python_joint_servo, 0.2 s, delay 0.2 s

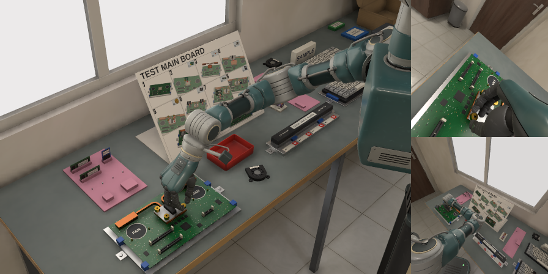R joints 53 18 -70 91 51 -65 6, 511 111 858, -4 -8 -100, 51 86 -9, 10, tips 16 32 125, 24 58 125, 6 58 124, -10 41 57, -22 41 52. Torso joints 732. Base. Camera 189 948 1802, 23 -75 -63, -96 -29 0
arm.servo_j([0.926, 0.314, -1.227, 1.595, 0.892, -1.126, 0.109])
arm.gripper.move(0.010)
arm.move_thumb(0.016, 0.032, 0.125)
arm.move_index(0.024, 0.058, 0.125)
arm.move_middle(0.006, 0.058, 0.124)
arm.move_ring(-0.010, 0.041, 0.057)
arm.move_little(-0.022, 0.041, 0.052)
torso.move(0.732)
base.move(0.000, 0.000, 0.000)

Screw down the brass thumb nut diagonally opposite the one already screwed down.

arm.servo_j([1.029, 0.228, -1.249, 1.302, 1.443, -1.234, -0.919])
arm.gripper.move(0.015)
arm.move_thumb(0.015, 0.031, 0.125)
arm.move_index(0.024, 0.059, 0.125)
arm.move_middle(0.006, 0.060, 0.124)
